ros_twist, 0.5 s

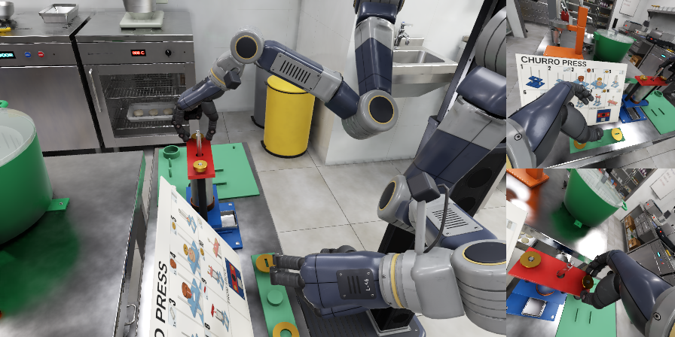R 527 -96 253, 0 0 -100, 99 -16 0, 37, tips 15 20 124, 24 73 126, 6 73 125, -10 41 65, -22 39 58. L 387 287 251, 7 -74 -67, -100 -9 0, 59, tips 15 -9 124, 23 -84 125, 6 -84 125, -10 -41 66, -21 -39 60. Base. Camera 532 580 643, -17 -79 -59, -98 18 4

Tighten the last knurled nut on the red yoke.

right_twist: {linear: {x: 0.001, y: 0.000, z: 0.001}, angular: {x: 0.00, y: 0.00, z: 0.11}}
right_gripper: {position: 0.030}
right_thumb: {thumb_x: -0.001, thumb_y: 0.010, thumb_z: 0.000}
right_index: {index_x: 0.000, index_y: -0.010, index_z: 0.000}
right_middle: {middle_x: 0.001, middle_y: -0.009, middle_z: 0.000}
right_ring: {ring_x: 0.000, ring_y: 0.000, ring_z: 0.000}
right_little: {little_x: 0.001, little_y: 0.000, little_z: 0.002}
left_twist: {linear: {x: 0.000, y: 0.000, z: 0.000}, angular: {x: 0.00, y: 0.00, z: 0.00}}
left_gripper: {position: 0.059}
left_thumb: {thumb_x: 0.000, thumb_y: 0.000, thumb_z: 0.000}
left_index: {index_x: 0.000, index_y: 0.000, index_z: 0.000}
left_middle: {middle_x: 0.000, middle_y: 0.000, middle_z: 0.000}
left_ring: {ring_x: 0.000, ring_y: 0.000, ring_z: 0.000}
left_little: {little_x: 0.000, little_y: 0.000, little_z: 0.000}
cmd_vel: {linear: {x: 0.000, y: 0.000}, angular: {z: 0.000}}
